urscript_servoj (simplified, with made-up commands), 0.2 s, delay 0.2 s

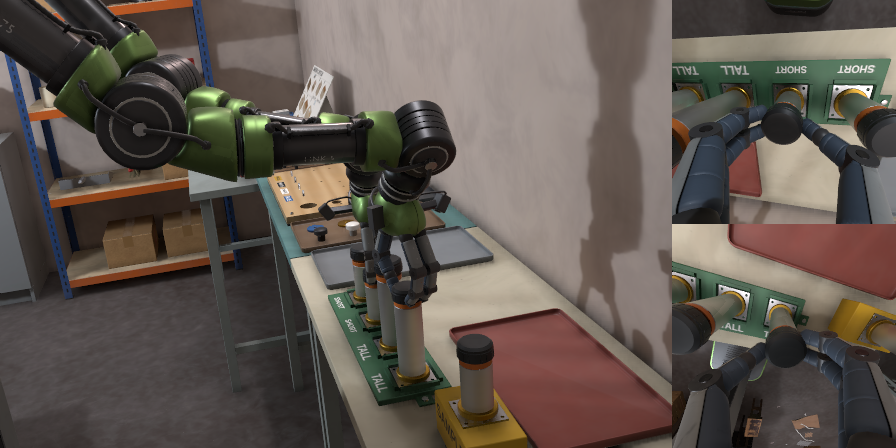R joints -6 36 49 34 -99 70, 637 -114 993, 1 -7 -100, 46 -89 6, 34, tips 0 -25 144, 12 26 146, -12 25 146. L joints -18 33 46 -30 -90 -68, 616 82 943, -1 -14 -99, -1 99 -14, 34, tips 0 25 144, 12 -26 146, -12 -25 146. Torso joints 833. Base. Camera 500 -1073 1439, 5 94 -33, 99 -9 -10
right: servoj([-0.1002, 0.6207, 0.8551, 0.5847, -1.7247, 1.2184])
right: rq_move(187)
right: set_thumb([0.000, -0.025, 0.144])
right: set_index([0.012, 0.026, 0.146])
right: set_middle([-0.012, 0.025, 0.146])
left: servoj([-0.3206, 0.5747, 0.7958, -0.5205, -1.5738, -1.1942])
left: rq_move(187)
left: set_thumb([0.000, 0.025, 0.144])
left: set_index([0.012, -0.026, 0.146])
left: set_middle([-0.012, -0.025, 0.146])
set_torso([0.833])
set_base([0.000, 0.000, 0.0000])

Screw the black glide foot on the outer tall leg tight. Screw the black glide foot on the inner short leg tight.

right: servoj([-0.1020, 0.4285, 1.1701, 0.5719, -1.2887, 2.0249])
right: rq_move(217)
right: set_thumb([0.000, 0.001, 0.133])
right: set_index([0.012, 0.004, 0.139])
right: set_middle([-0.012, 0.004, 0.139])
left: servoj([-0.3207, 0.4318, 1.0265, -0.5182, -1.1821, -1.9945])
left: rq_move(217)
left: set_thumb([0.000, -0.001, 0.134])
left: set_index([0.012, -0.003, 0.139])
left: set_middle([-0.012, -0.004, 0.139])
set_base([0.000, 0.000, -0.0002])
